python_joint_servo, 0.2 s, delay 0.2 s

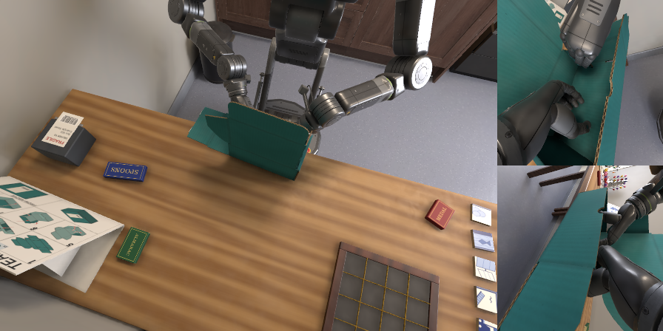R joints 16 34 -49 109 11 -41 -27, 445 -96 854, 67 -17 -73, 27 96 3, 0, tips 8 39 123, 17 53 124, 7 45 63, -10 43 56, -22 42 51. L joints 31 24 -50 93 45 -59 -11, 441 34 837, 1 0 -100, -56 83 -1, 39, tips 15 -19 124, 21 -72 125, 4 -72 125, -13 -73 122, -27 -75 110. Torso joints 389. Base. Camera 852 40 1590, -40 -10 -91, -28 96 1
right.servo_j([0.280, 0.598, -0.861, 1.905, 0.186, -0.710, -0.476])
right.gripper.move(0.000)
right.move_thumb(0.008, 0.039, 0.123)
right.move_index(0.017, 0.053, 0.124)
right.move_middle(0.007, 0.045, 0.063)
right.move_ring(-0.010, 0.043, 0.056)
right.move_little(-0.022, 0.042, 0.051)
left.servo_j([0.541, 0.413, -0.871, 1.618, 0.787, -1.035, -0.198])
left.gripper.move(0.039)
left.move_thumb(0.015, -0.019, 0.124)
left.move_index(0.021, -0.072, 0.125)
left.move_middle(0.004, -0.072, 0.125)
left.move_ring(-0.013, -0.073, 0.122)
left.move_little(-0.027, -0.075, 0.110)
torso.move(0.389)
base.move(0.000, 0.000, 0.000)

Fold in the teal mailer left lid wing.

right.servo_j([0.285, 0.597, -0.870, 1.893, 0.198, -0.712, -0.480])
right.gripper.move(0.001)
right.move_thumb(0.009, 0.034, 0.123)
right.move_index(0.016, 0.058, 0.124)
right.move_little(-0.021, 0.041, 0.052)
left.servo_j([0.523, 0.415, -0.874, 1.602, 0.785, -1.005, -0.211])
left.gripper.move(0.020)
left.move_thumb(0.015, -0.029, 0.123)
left.move_index(0.021, -0.067, 0.124)
left.move_middle(0.004, -0.071, 0.125)
left.move_ring(-0.012, -0.072, 0.121)
base.move(0.000, 0.000, -0.001)
